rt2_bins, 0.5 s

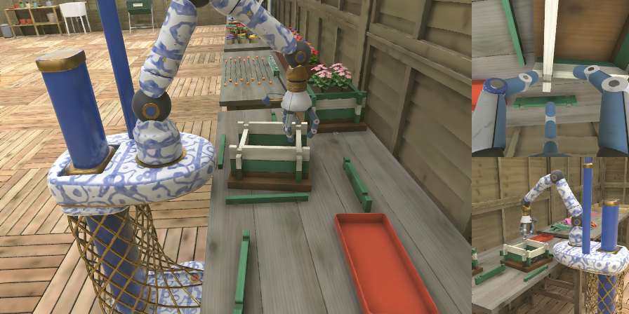R 489 41 191, 1 0 -100, 57 82 1, 63, tips 0 -28 147, 39 23 147, -39 23 147. Base. Camera 321 -915 661, -2 87 -49, 100 0 -5

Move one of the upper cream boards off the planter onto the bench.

0 72 134 124 128 128 195 141 128 128 128 128 128 128 128 128 128 128 128 128
